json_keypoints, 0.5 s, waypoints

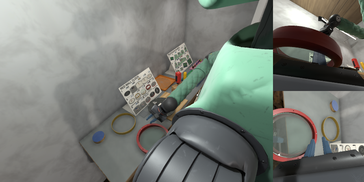R 487 -106 165, 55 39 -74, 76 13 64, 24. L 381 -91 28, 46 -13 88, -27 -96 0, 0. Base. Camera 68 314 888, 61 -52 -60, -72 -67 -16
{"right": {"points": [420.5, -152.6, 253.2, 470.1, -108.8, 150.6, 503.7, -103.1, 178.9]}, "left": {"points": [325.5, -75.6, -77.4, 378.2, -100.9, 27.9, 383.5, -81.6, 27.9]}, "base": [0.0, 0.0, 0.000]}

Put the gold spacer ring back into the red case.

{"right": {"points": [562.2, -73.8, 228.4, 566.3, -60.9, 107.1, 609.4, -58.0, 117.0]}, "left": {"points": [322.8, -76.2, -100.2, 375.5, -101.5, 5.1, 380.8, -82.2, 5.1]}}
